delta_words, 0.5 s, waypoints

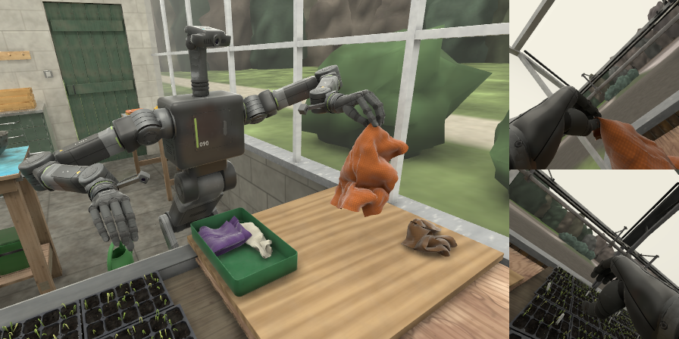R -271 349 529, 39 71 -58, 39 -70 -60, 50, tips 15 14 124, 21 79 125, 4 79 126, -12 80 122, -27 81 109. L 312 189 801, 47 61 -64, -25 79 56, 0, tips 14 -40 125, 21 -53 126, 3 -50 125, -13 -47 121, -27 -49 109. Base. Camera 1379, -1 36 93, 100 4 0

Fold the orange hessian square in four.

R right 0 tipaway 0 open 1t500500500i500500500r500499500l500500500 L left 15 near 47 tipaway 0t502486495i499509497m500502499r500500500l499500500 B486495538
